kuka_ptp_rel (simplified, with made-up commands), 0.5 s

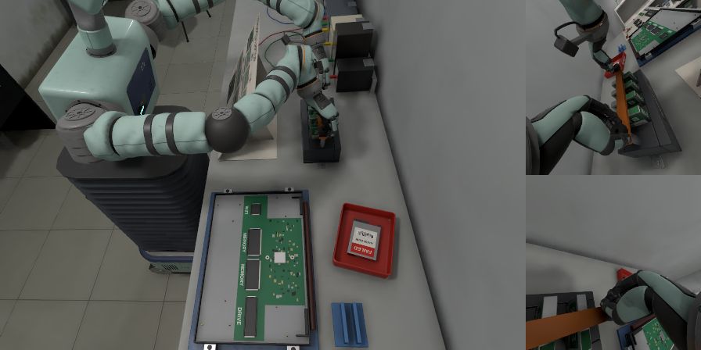R joints 101 28 -79 73 102 -124 154, 623 -60 110, 1 0 -100, 67 -74 1, 1, tips 22 38 100, 20 46 104, 4 56 106. L joints 96 58 -84 80 131 -55 -15, 615 130 111, 0 -2 -100, -45 89 -2, 17, tips 19 -24 104, 20 -54 105, 4 -53 104. Torso joints 192. Base. Camera 532 -664 743, -10 58 -81, 99 4 -9

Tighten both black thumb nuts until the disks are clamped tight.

R: PTP_REL {A1 0.04, A2 0.03, A3 -0.02, A4 0.10, A5 0.07, A6 -0.06, A7 0.11}
R: GRIP(19.5)
R: SET_thumb({thumb_x -2.8, thumb_y -27.7, thumb_z 9.6})
R: SET_index({index_x 2.4, index_y 20.0, index_z 4.8})
R: SET_middle({middle_x 1.3, middle_y 19.5, middle_z 6.3})
L: PTP_REL {A1 0.00, A2 0.08, A3 0.02, A4 0.12, A5 -0.05, A6 0.02, A7 0.05}
L: GRIP(19.0)
L: SET_thumb({thumb_x 13.7, thumb_y 25.8, thumb_z 10.4})
L: SET_index({index_x 1.9, index_y -14.8, index_z 4.5})
L: SET_middle({middle_x -0.4, middle_y -10.2, middle_z 4.1})
